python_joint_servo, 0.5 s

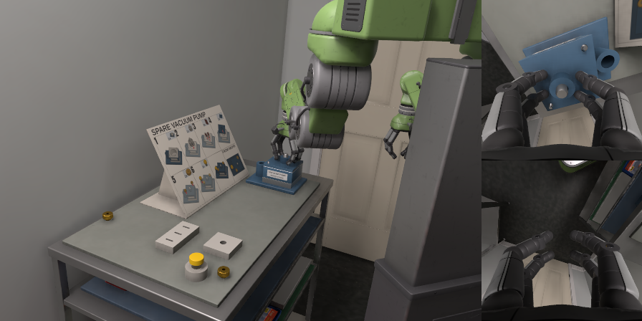R joints 20 -17 94 35 59 -146 -32, 475 -345 173, 0 0 -100, 34 94 0, 26, tips 19 -21 147, 18 21 146, -18 21 147, -18 -21 146. L joints -18 40 26 36 44 -126 -94, 641 24 118, 2 1 -100, 91 41 2, 42, tips 18 28 146, 18 -30 146, -18 -30 146, -18 30 146. Torso joints 762. Base. Camera -638 645 644, 88 -31 -36, -31 -95 5
right.servo_j([0.356, -0.305, 1.644, 0.618, 1.025, -2.554, -0.550])
right.gripper.move(0.026)
right.move_thumb(0.019, -0.021, 0.147)
right.move_index(0.018, 0.021, 0.146)
right.move_middle(-0.018, 0.021, 0.147)
right.move_ring(-0.018, -0.021, 0.146)
left.servo_j([-0.307, 0.691, 0.457, 0.631, 0.762, -2.203, -1.633])
left.gripper.move(0.042)
left.move_thumb(0.018, 0.028, 0.146)
left.move_index(0.018, -0.030, 0.146)
left.move_middle(-0.018, -0.030, 0.146)
left.move_ring(-0.018, 0.030, 0.146)
torso.move(0.762)
base.move(0.000, 0.000, 0.000)

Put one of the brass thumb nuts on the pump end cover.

right.move_index(0.018, 0.021, 0.147)
right.move_ring(-0.018, -0.021, 0.147)
left.servo_j([-0.308, 0.687, 0.513, 0.619, 0.804, -2.269, -1.591])
left.move_ring(-0.018, 0.029, 0.146)
